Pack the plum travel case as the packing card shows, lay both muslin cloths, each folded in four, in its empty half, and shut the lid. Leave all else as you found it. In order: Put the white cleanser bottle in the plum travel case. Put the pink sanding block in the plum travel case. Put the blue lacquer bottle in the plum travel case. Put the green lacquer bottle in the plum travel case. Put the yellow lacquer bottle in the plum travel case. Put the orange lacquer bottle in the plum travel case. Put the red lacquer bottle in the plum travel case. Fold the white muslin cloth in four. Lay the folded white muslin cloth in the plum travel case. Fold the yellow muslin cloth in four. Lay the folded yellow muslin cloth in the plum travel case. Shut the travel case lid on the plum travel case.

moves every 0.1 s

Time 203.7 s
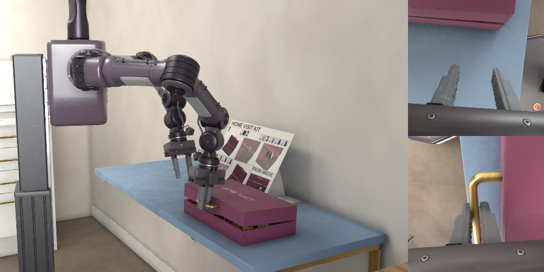C510 R499636669487599492585516550009e483525619 L483627735517594471413500450039e438527814

R498507500500501501500
R498508500499501501500
R498508500
R498506500
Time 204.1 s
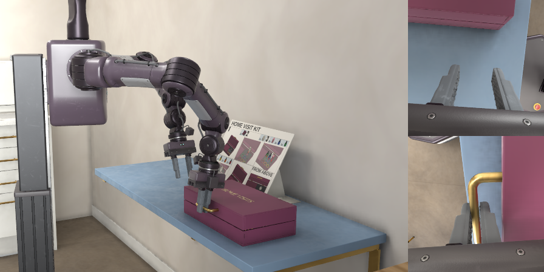C510 R499639669486599491585517550009e484527620 L483627735517594471413500450039e438528813

R499503500500501501500
hold
R499501501
R499501501500501500515
hold
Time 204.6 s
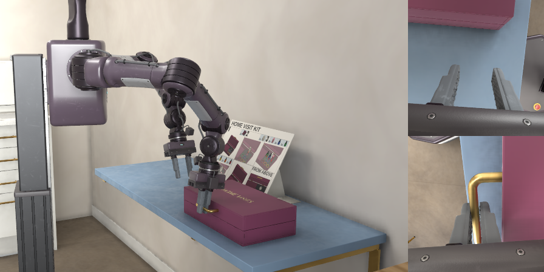C510 R499639669485598491585517550009e484527621 L483627735517594471413500450039e438528813

hold
hold
hold
hold
R501498501
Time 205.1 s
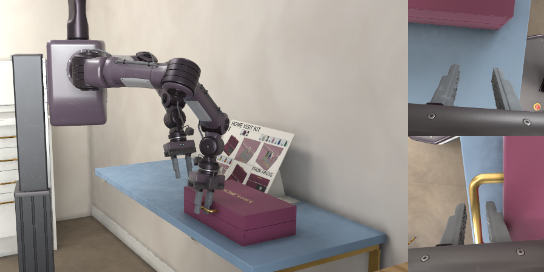C510 R498639669485598491585517549024e484527621 L482626735517594471413500450039e438528813

R502490502
R503480502500500500540
R500472501500500499540
R494469498500500499540
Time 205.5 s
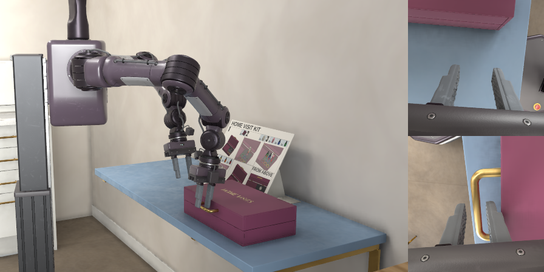C510 R499633669485598491585517549024e483524619 L483627735517594471413500450039e438527814

R482468491500500500540
R474468486500500500540
R475473486500500500530e486489480
R481480490e490491487
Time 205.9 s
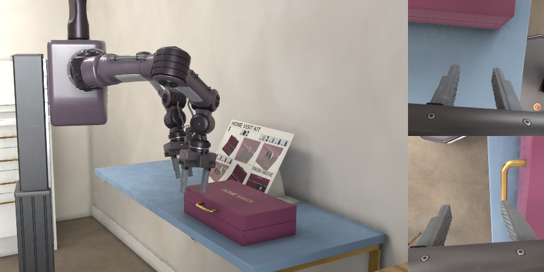C510 R491621665486599491585517549061e477519608 L483627735517594471413500450039e438528814

R490489495
hold
hold
hold
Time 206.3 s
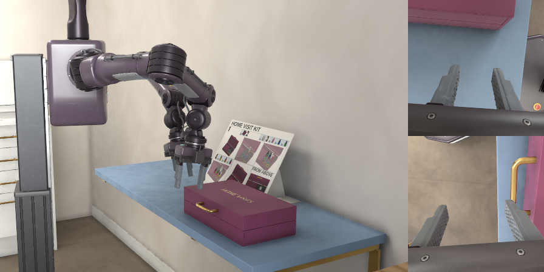C510 R488617663485599491585517549070e475517606 L483627735517594471413500450039e438528813

R498499500
hold
hold
hold
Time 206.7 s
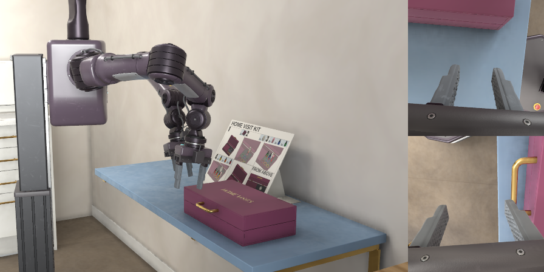C510 R488617663485599491585517549070e475517606 L483626735517594471413500450039e438527814

hold
hold
hold
hold
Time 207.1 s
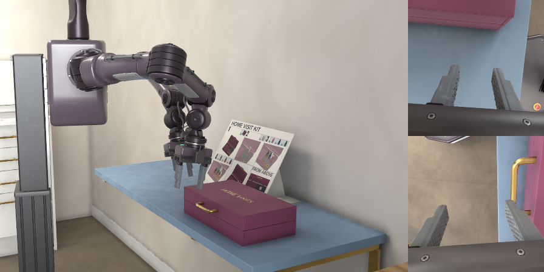C510 R488617663485599491585517549070e475517606 L483627735517594471413500450039e438527813

hold
hold
hold
hold
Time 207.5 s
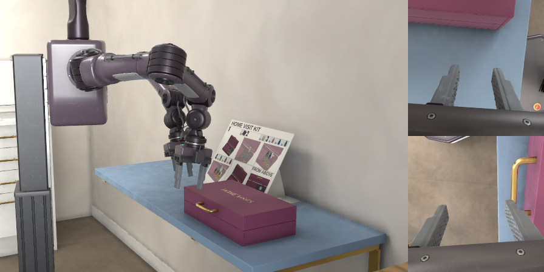C510 R488617663485599491585517549070e475517606 L483627735517594471413500450039e438527813

done
